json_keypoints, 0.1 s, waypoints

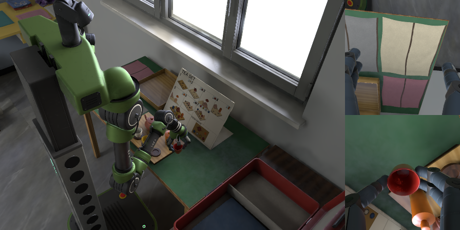R 403 -132 93, 0 0 -100, -87 49 0, 39, tips 0 -28 145, 12 28 147, -12 29 147. L 267 622 224, 0 0 -100, -9 100 0, 126, tips 0 75 145, 12 -74 147, -12 -74 147. Base. Camera -243 -979 1338, 42 59 -69, 81 -58 0
{"right": {"points": [403.4, -132.8, 212.6, 429.3, -147.0, 92.5, 377.5, -117.9, 92.6], "thumb": [0.0, -28.2, 145.0], "index": [11.5, 27.8, 146.7], "middle": [-11.5, 28.8, 146.6]}, "left": {"points": [267.4, 622.0, 344.1, 261.1, 694.4, 224.0, 273.7, 548.9, 224.3], "thumb": [0.0, 75.2, 145.4], "index": [11.5, -74.1, 146.5], "middle": [-11.5, -74.1, 146.5]}, "base": [0.0, 0.0, 0.000]}

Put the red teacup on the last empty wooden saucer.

{"right": {"points": [361.0, -89.5, 242.6, 380.2, -100.5, 122.5, 340.8, -78.3, 122.7], "thumb": [0.0, -19.6, 143.2], "index": [11.5, 21.3, 145.5], "middle": [-11.5, 21.2, 145.5]}, "left": {"points": [267.5, 621.3, 344.4, 261.3, 694.0, 224.3, 273.9, 548.4, 224.5]}, "base": [0.0, -0.4, 0.000]}
